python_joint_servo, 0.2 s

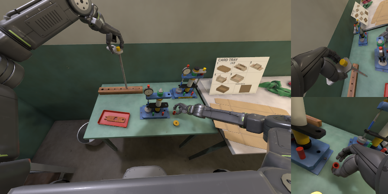R joints 56 60 -98 90 29 -11 84, 515 -257 42, 2 43 -90, 100 -1 2, 28, tips 13 19 104, 20 59 105, 6 60 105, -9 34 55, -18 33 50. L joints 107 32 -87 71 103 -69 -5, 624 111 470, -1 0 -100, -70 72 0, 35, tips 12 -14 105, 19 -61 105, 4 -61 105, -8 -36 47, -18 -35 43. Torso joints 783. Base. Head -3 50. Camera 132 -5 688, 64 -3 -77, -5 -100 0
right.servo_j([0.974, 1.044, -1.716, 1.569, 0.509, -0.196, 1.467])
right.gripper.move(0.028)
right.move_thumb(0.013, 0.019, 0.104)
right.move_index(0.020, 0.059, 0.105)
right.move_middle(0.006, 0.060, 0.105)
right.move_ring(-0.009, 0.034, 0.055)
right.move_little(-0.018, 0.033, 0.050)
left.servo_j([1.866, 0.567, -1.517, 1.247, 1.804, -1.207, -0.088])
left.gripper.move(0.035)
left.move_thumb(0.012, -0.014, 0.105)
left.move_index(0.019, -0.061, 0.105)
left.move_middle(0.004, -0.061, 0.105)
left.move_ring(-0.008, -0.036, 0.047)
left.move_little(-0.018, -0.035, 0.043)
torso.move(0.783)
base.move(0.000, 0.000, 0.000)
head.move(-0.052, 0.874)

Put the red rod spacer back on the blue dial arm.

right.servo_j([0.929, 1.014, -1.685, 1.527, 0.482, -0.189, 1.471])
right.gripper.move(0.020)
right.move_thumb(0.013, 0.023, 0.104)
right.move_index(0.020, 0.053, 0.105)
right.move_middle(0.006, 0.055, 0.105)
left.servo_j([1.868, 0.566, -1.516, 1.247, 1.805, -1.209, -0.087])
left.gripper.move(0.020)
left.move_thumb(0.016, -0.053, 0.090)
left.move_index(0.017, -0.042, 0.099)
left.move_middle(0.004, -0.044, 0.099)
head.move(-0.051, 0.874)
